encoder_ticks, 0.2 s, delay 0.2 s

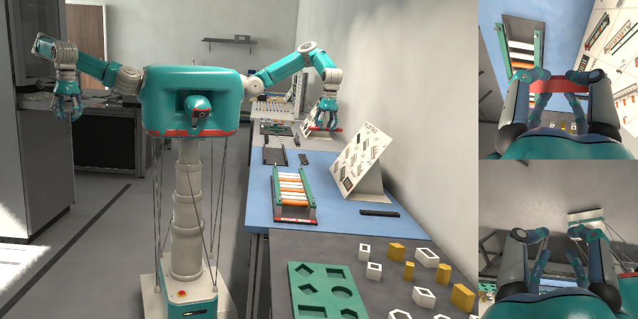R joints 66 117 -60 121 112 -86 -101, 303 -482 304, 1 -1 -100, -57 82 -1, 42, tips 0 -28 123, 28 0 123, 0 27 123, -28 0 123. L joints 13 122 -23 112 -62 71 135, 318 520 265, 0 -1 -100, -55 83 -1, 34, tips 0 24 121, 24 0 122, 0 -23 122, -23 0 122. Torso joints 481. Base. Camera 1729 -326 559, -91 30 -27, 30 95 6
2803,3375,1369,3430,3320,1071,897,42,0,-28,123,28,0,123,0,27,123,-28,0,123,2199,3439,1783,3323,1344,2853,3579,34,0,24,121,24,0,122,0,-23,122,-23,0,122,481,0,0,2048

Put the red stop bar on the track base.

2801,3374,1368,3428,3319,1071,895,42,0,-27,123,28,0,123,0,27,123,-27,0,123,2385,3110,1844,3295,1120,3148,3751,19,0,2,110,-8,0,102,0,9,102,8,0,103,481,0,0,2048
